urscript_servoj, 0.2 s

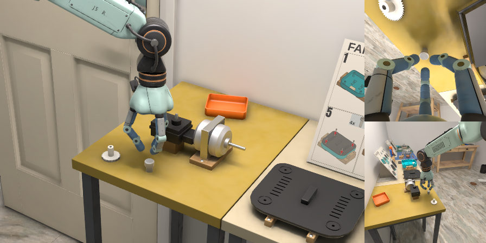R joints -43 45 68 -16 62 6, 466 395 912, 9 -11 -99, 72 69 -1, 21, tips 0 -21 145, 16 9 145, -15 8 144. Torso joints 254. Camera 1320 -379 1650, -60 62 -50, 70 71 3
servoj([-0.7430, 0.7851, 1.1921, -0.2774, 1.0741, 0.1118])
rq_move(217)
set_thumb([0.000, -0.021, 0.145])
set_index([0.016, 0.009, 0.145])
set_middle([-0.015, 0.008, 0.144])
set_torso([0.254])

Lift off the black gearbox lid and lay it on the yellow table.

servoj([-0.7432, 0.7842, 1.1931, -0.2778, 1.0749, 0.1125])
rq_move(199)
set_thumb([0.000, -0.024, 0.146])
set_index([0.021, 0.012, 0.146])
set_middle([-0.021, 0.012, 0.147])
